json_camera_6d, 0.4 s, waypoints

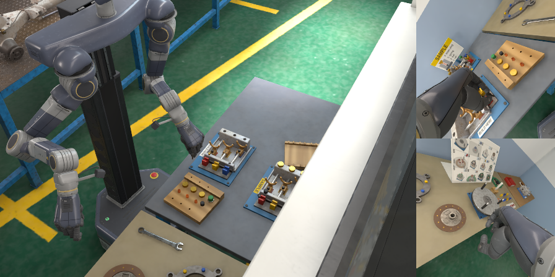R -397 289 1321, 2 70 71, 8 71 -70, 10, tips 18 29 106, 18 65 108, 6 43 74, -10 40 66, -21 39 59. L -63 60 1700, 9 66 75, -66 -53 54, 0, tips 15 -35 124, 16 -56 125, 7 -44 63, -10 -42 57, -22 -41 52. Base. Camera 1358, -2 -70 -71
{"right": {"position": [-0.397, 0.289, 1.321], "rotation": [0.996, -0.073, 0.043, 0.082, 0.708, -0.701], "gripper": 0.010, "thumb": [0.018, 0.029, 0.106], "index": [0.018, 0.065, 0.108], "middle": [0.006, 0.043, 0.074], "ring": [-0.010, 0.040, 0.066], "little": [-0.021, 0.039, 0.059]}, "left": {"position": [-0.063, 0.060, 1.700], "rotation": [-0.749, 0.540, -0.383, -0.657, -0.528, 0.539], "gripper": 0.000, "thumb": [0.015, -0.035, 0.124], "index": [0.016, -0.056, 0.125], "middle": [0.007, -0.044, 0.063], "ring": [-0.010, -0.042, 0.057], "little": [-0.022, -0.041, 0.052]}, "base": [0.000, 0.000, 0.000]}

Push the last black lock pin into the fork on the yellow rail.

{"right": {"position": [-0.397, 0.289, 1.321], "rotation": [0.996, -0.072, 0.044, 0.082, 0.708, -0.701], "gripper": 0.010, "thumb": [0.018, 0.029, 0.106], "index": [0.018, 0.065, 0.108], "middle": [0.006, 0.043, 0.073], "ring": [-0.010, 0.040, 0.066], "little": [-0.021, 0.039, 0.059]}, "left": {"position": [-0.008, 0.002, 1.735], "rotation": [-0.748, 0.546, -0.377, -0.657, -0.531, 0.535], "gripper": 0.000, "thumb": [0.016, -0.049, 0.119], "index": [0.018, -0.042, 0.120], "middle": [0.007, -0.045, 0.063], "ring": [-0.010, -0.043, 0.056], "little": [-0.022, -0.042, 0.051]}, "base": [0.000, 0.000, 0.000]}
